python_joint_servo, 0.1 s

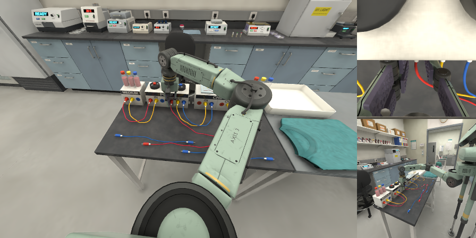R joints 35 103 -88 88 103 -93 54, 773 97 63, 0 0 -100, -1 -100 0, 22. Torso joints 580. Base. Head 5 47. Camera 235 7 509, 68 6 -73, 9 -100 0
arm.servo_j([0.612, 1.806, -1.531, 1.541, 1.801, -1.616, 0.946])
arm.gripper.move(0.022)
torso.move(0.580)
base.move(0.000, 0.000, 0.000)
head.move(0.088, 0.823)

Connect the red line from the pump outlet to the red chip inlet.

arm.servo_j([0.612, 1.806, -1.531, 1.541, 1.802, -1.618, 0.945])
arm.gripper.move(0.024)
